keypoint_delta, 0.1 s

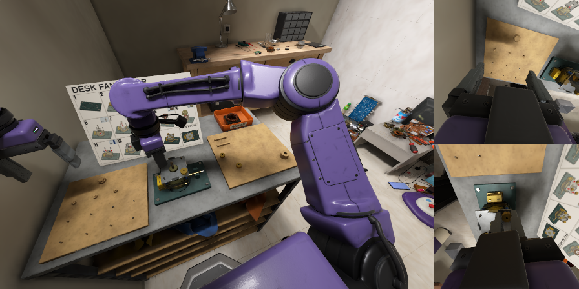R -179 365 285, 0 100 0, -46 0 89, 20. L -415 299 208, 0 100 0, 92 0 39, 94. Base. Head -23 46. Camera 477, 0 72 70, 100 0 0

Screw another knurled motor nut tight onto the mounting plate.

R499500500476500517523500484 L500500500 B500500500
